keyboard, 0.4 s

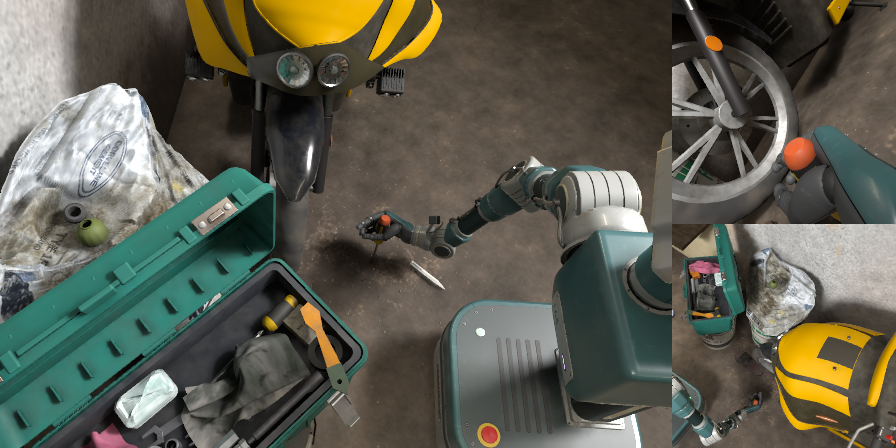R 78 1210 676, -94 9 -33, -32 7 94, 8, tips 12 36 120, 25 62 128, 1 57 122, -13 62 122, -28 63 110. Camera 1361, 0 86 50, 100 0 0

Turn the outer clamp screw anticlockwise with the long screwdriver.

> d2 r14 w2 z8 thumb 1 1 1 index -2 -2 0 middle -1 3 2
